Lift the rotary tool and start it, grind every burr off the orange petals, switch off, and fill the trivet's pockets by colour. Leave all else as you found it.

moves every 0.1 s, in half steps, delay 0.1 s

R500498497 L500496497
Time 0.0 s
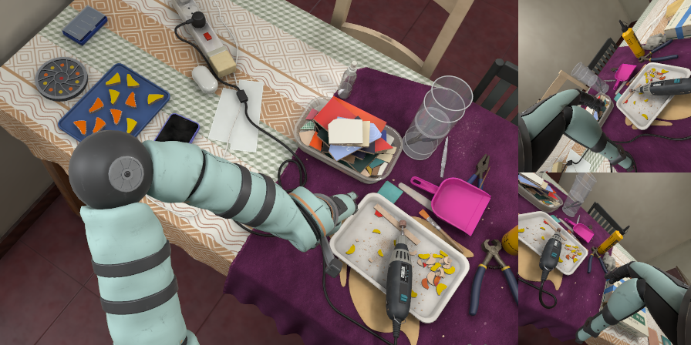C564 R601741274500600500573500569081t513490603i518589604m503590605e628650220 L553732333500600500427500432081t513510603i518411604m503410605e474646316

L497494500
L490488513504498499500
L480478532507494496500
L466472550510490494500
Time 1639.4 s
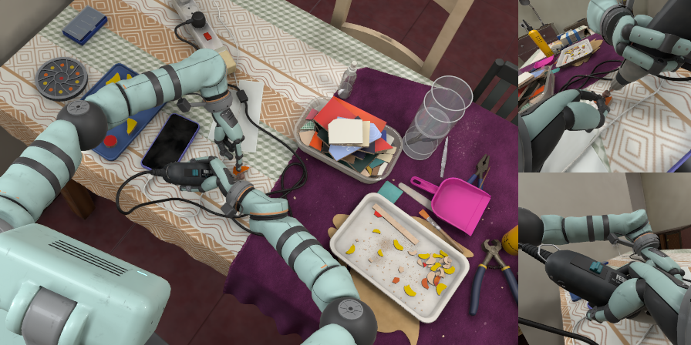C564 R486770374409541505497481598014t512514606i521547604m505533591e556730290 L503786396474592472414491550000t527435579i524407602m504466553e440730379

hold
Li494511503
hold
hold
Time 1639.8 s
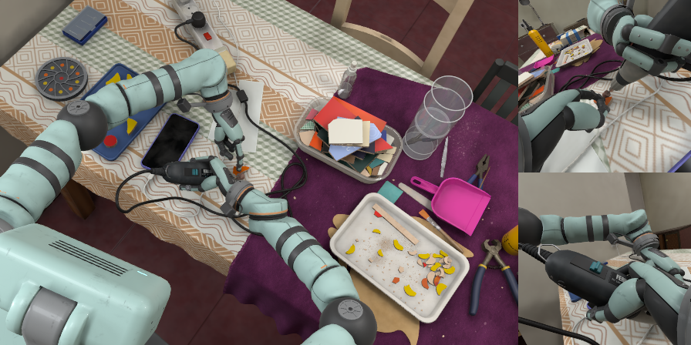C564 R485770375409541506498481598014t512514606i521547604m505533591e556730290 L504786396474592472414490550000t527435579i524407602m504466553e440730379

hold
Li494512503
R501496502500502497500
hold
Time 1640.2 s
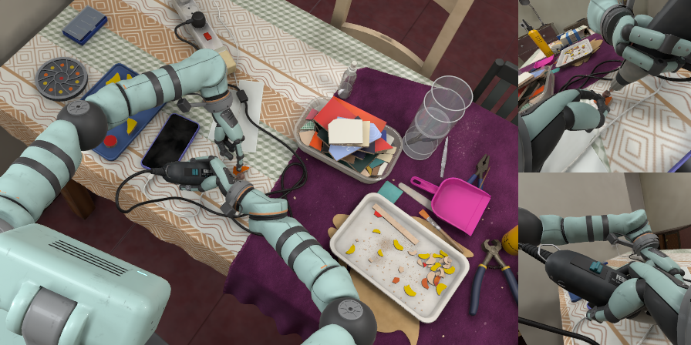C564 R485770375409541506498481598014t512514606i521547604m505533591e556730290 L504786396474592472414490550000t527435579i524407602m504466553e440730379

R502496499500500500500
hold
hold
hold
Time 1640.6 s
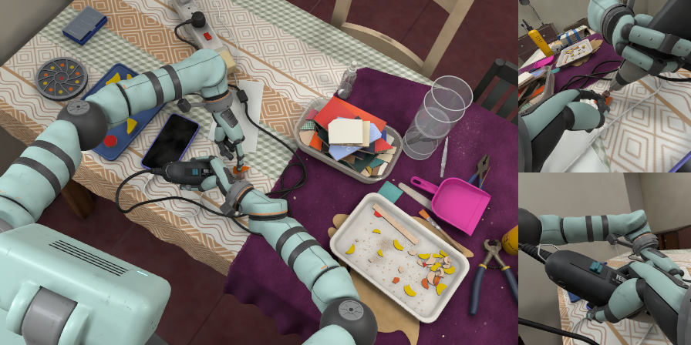C564 R486770375409541507498480598014t511514606i521547604m505533591e556730290 L504786396474592472414490550000t527435579i524408602m504466553e440730379

Li493512503
R501496502
Li494513504
hold
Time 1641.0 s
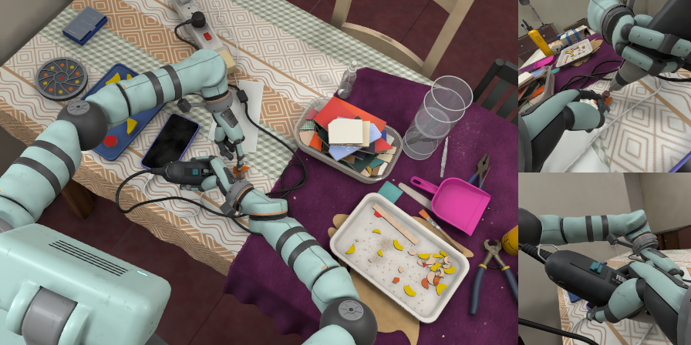C564 R486770375409541507498480598014t511514606i521547604m505533591e556730290 L504786396474592472414490550000t527435579i524408602m504466553e440730379

hold
Li494512504
hold
R500498500
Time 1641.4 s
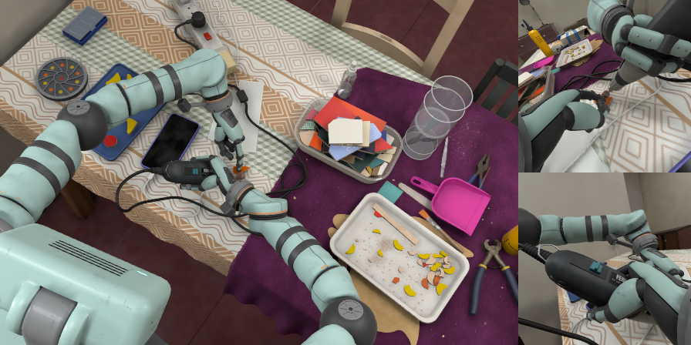C564 R486770375409541507498481598014t511514606i521547604m505533591e556730290 L504786396474592472414491550000t527435579i524408602m504466553e440730379

Li494511503
hold
hold
R501496502500502500500
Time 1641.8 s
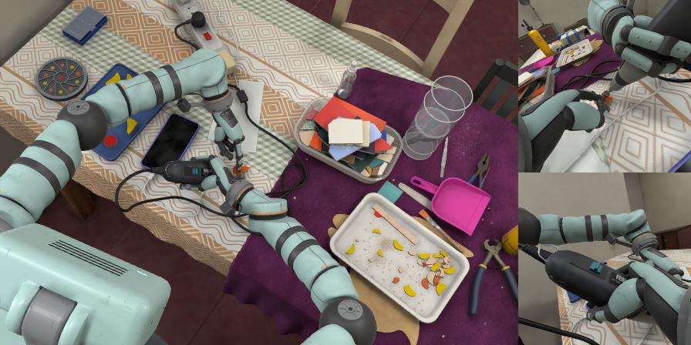C564 R486770375409541507499481598014t512514606i521547604m505533591e556730290 L504786396474592472414491550000t527435579i524408602m504466553e440730379

hold
Li494510502
hold
Li494511502
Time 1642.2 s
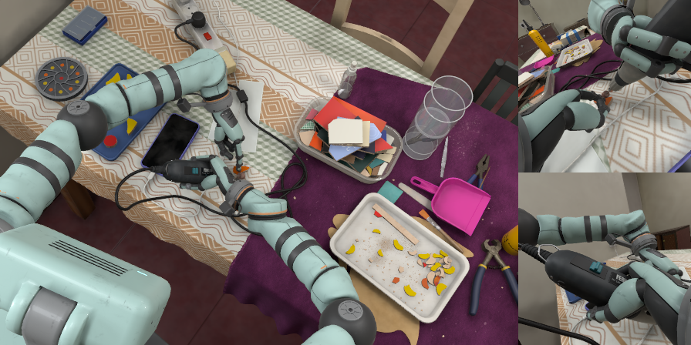C564 R486770376409541508500481598014t512514606i521547604m505533591e556730290 L504786396474592472414491550000t527435579i524408602m504466553e440730379

hold
Li493512503
hold
hold
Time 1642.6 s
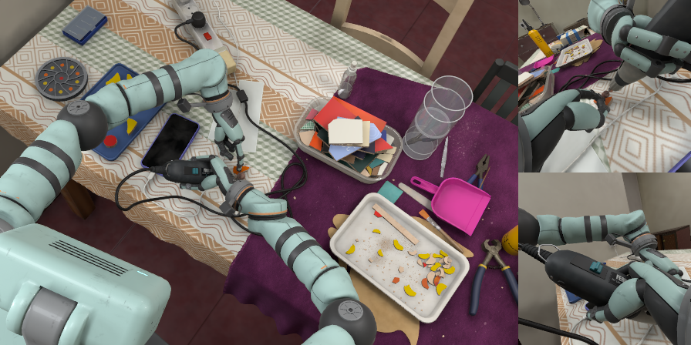C564 R486770376409541508500481598014t512514606i521547604m505533591e556730290 L504786396473592472414490550000t527435579i524408601m504466553e440730379

hold
hold
R501496502
Li494512504
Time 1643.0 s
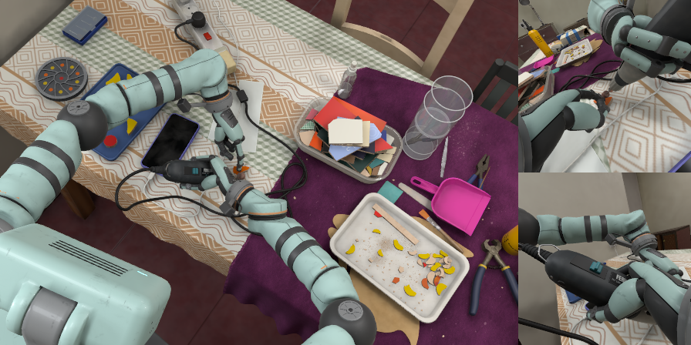C564 R486770376409541508500481598014t512514606i521547604m505533591e556730290 L504786396473592472414490550000t527435579i524408601m504466553e440730379

hold
hold
Li493513504
hold
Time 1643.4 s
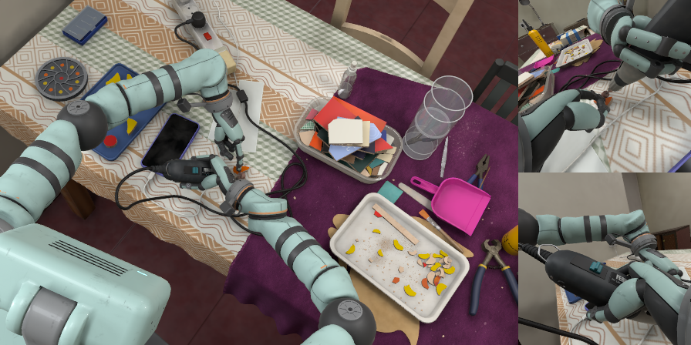C564 R486770376409541508500481598014t512514606i521547604m505533591e556730290 L504786396474592472414490550000t527435579i524408602m504466553e440730379

hold
hold
Li494512503
R498496501500502500500
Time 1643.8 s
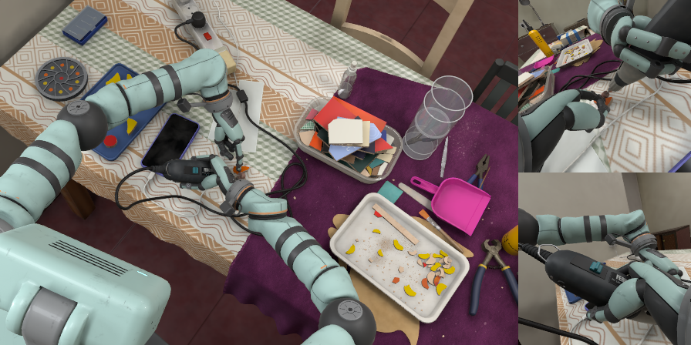C564 R486770376409541508500481598014t512514606i521547604m505533591e556730290 L504786396474592472414491550000t527435579i524408602m504466553e440730379

hold
R501496502502502499500
R501496502
hold
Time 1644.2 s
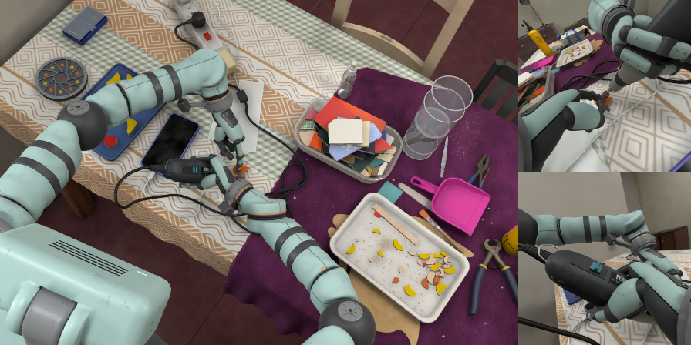C564 R486770376409541510502480598014t512514606i521547604m505533591e556731289 L504786396474592472414491550000t527435579i524408602m504466553e440730379

hold
R500496500
R500496500499500498500
hold
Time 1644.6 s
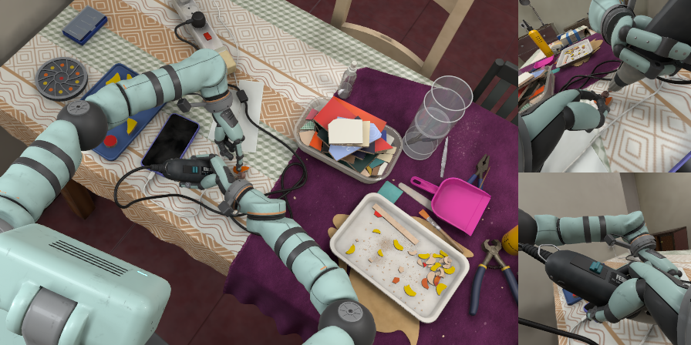C564 R486770376409541510502480598014t512514606i521547604m505533591e556731289 L504786396474592472414491550000t527435579i524408602m504466553e440730379

hold
R500498500500500500500
Li494511502
R501496502
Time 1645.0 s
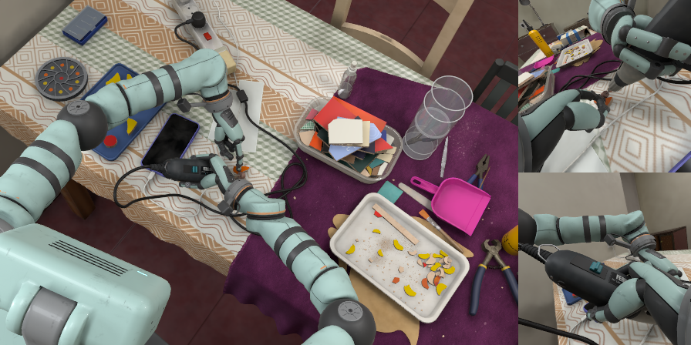C564 R486770376409541510502480598014t512514606i521547604m505533591e556731289 L504786396474592472414491550000t527435579i524408602m504466553e440730379

hold
Li494512503
R502496499500500500500 Li494513503
hold
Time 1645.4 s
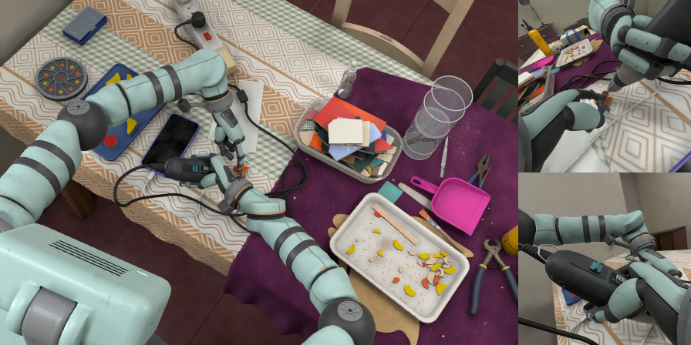C564 R486770377409541510502481598014t512514606i521547604m505533591e555731290 L504786396473592472414490550000t527435579i524408601m504466553e440730379

hold
R500498500
Li494513504
R500496500
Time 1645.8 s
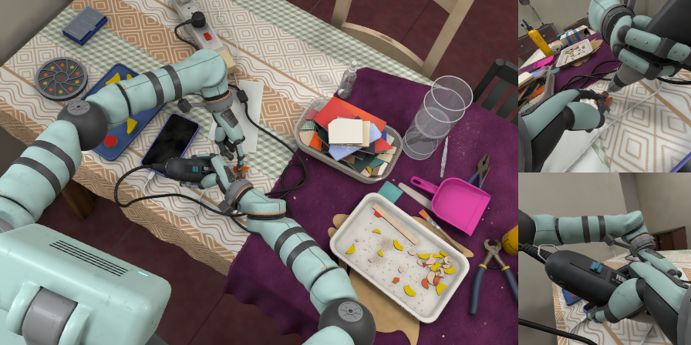C564 R486770377409541510502480598014t511514606i521547604m505533591e555731289 L504786396473592472414490550000t527435579i524408601m504466553e440730379

hold
R501496502 Li494512504
R501496502500502500500
hold
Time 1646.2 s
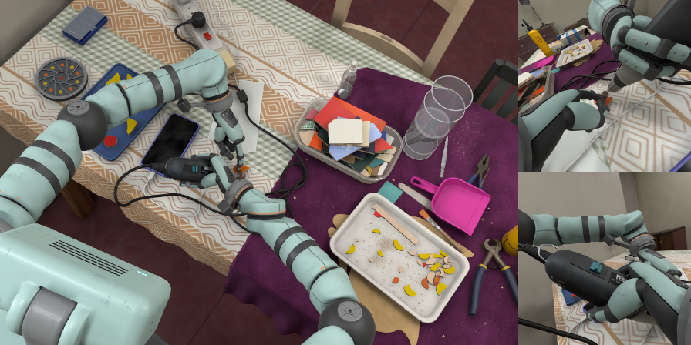C564 R486770377409541510502481598014t512514606i521547604m505533591e555731289 L504786396474592472414490550000t527435579i524408602m504466553e440730379

hold
R500498500 Li494511503
hold
hold
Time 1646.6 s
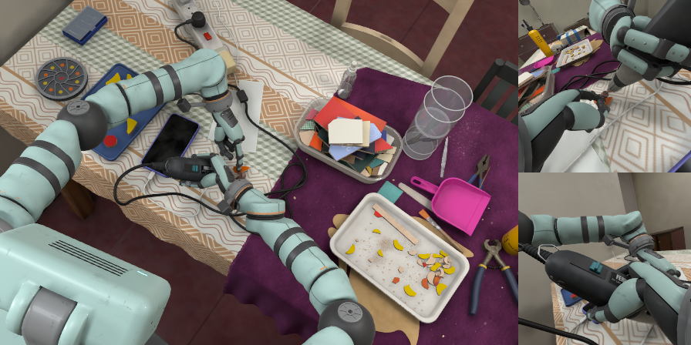C564 R486770377409541511504481598014t512514606i521547604m505533591e555732289 L504786396474592472414491550000t527435579i524408602m504466553e440730379

hold
R501496502
hold
hold
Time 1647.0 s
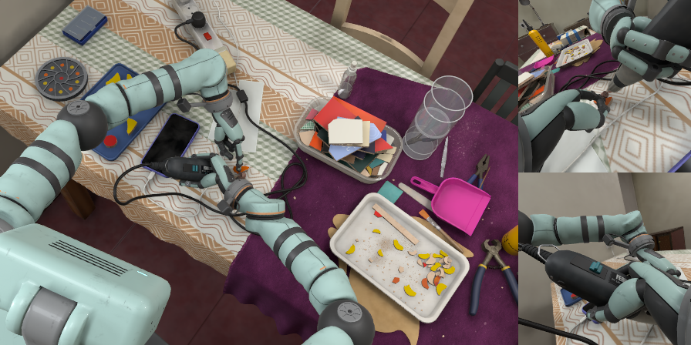C564 R486770377409541511504481598014t512514606i521547604m505533591e555732289 L504786396474592472414491550000t527435579i524408602m504466553e440730379

R500496500
hold
R500496500500502500500
hold
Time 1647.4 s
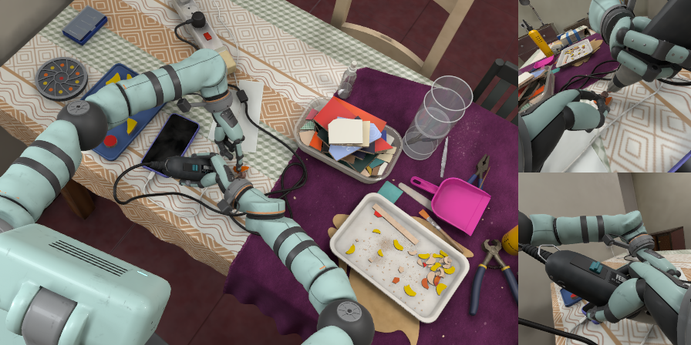C564 R486770378409541512504481598014t512514606i521547604m505533591e555732289 L504786396474592472414491550000t527435579i524408602m504466553e440730379

hold
Li493510502
R501498502
Li493511502
